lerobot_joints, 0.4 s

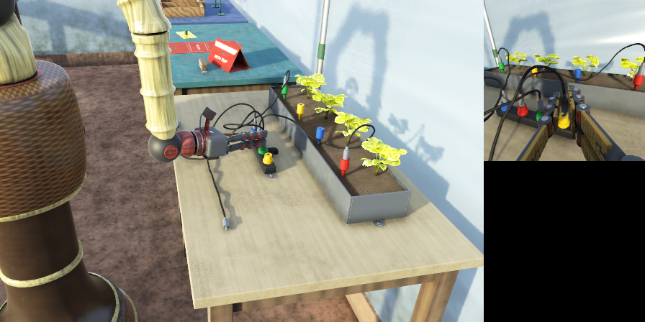R joints 52 50 40 87 130 80 0, 592 -370 119, 99 -3 -15, -3 -100 4, 12. Torso joints 361. Base. Camera -42 -1260 670, 47 72 -50, 84 -54 2
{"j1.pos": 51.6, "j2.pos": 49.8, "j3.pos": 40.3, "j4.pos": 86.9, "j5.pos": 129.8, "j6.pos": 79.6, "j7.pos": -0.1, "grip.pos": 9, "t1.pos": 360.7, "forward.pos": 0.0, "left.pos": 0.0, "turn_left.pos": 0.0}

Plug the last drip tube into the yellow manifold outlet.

{"j1.pos": 48.7, "j2.pos": 54.0, "j3.pos": 39.9, "j4.pos": 82.8, "j5.pos": 133.5, "j6.pos": 82.2, "j7.pos": 2.1, "grip.pos": 0, "t1.pos": 360.8, "forward.pos": 0.0, "left.pos": 0.1, "turn_left.pos": 0.0}
